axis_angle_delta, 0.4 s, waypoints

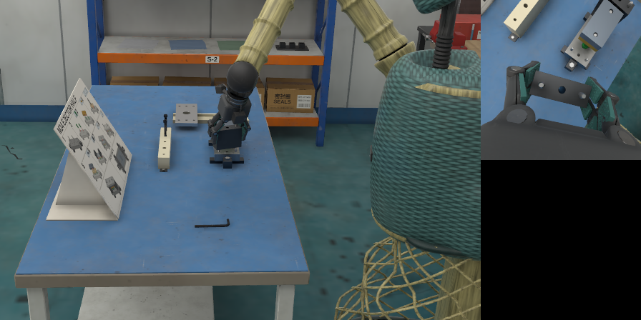R 626 -60 144, 23 -37 -90, -85 -53 0, 80. Base. Camera 320 1801 922, 13 -90 -42, -99 -16 3

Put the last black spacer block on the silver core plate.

position: 0.6 -6.9 0.9; rotation: -0.02 -0.01 -1.00 18.4; gripper: 7.0
base: 0.0 0.0 0.0
